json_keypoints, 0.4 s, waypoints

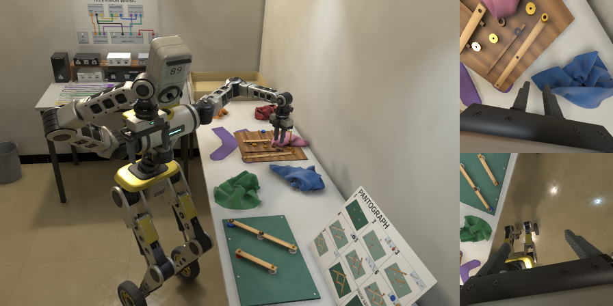R 331 -268 422, 0 0 -100, 0 -100 0, 110. L 259 534 144, 1 -1 -100, 99 -11 1, 27. Base. Camera 1145 -828 999, -57 65 -51, 73 68 5
{"right": {"points": [330.6, -268.4, 541.5, 330.5, -203.4, 421.6, 330.6, -333.4, 421.5]}, "left": {"points": [258.2, 535.2, 263.8, 282.2, 531.6, 143.9, 235.5, 536.8, 143.6]}, "base": [0.0, 0.0, 0.000]}

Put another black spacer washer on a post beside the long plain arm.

{"right": {"points": [330.7, -268.4, 541.5, 330.6, -203.4, 421.5, 330.7, -333.4, 421.5]}, "left": {"points": [209.5, 619.6, 255.8, 232.0, 612.5, 135.8, 186.7, 625.1, 135.8]}}
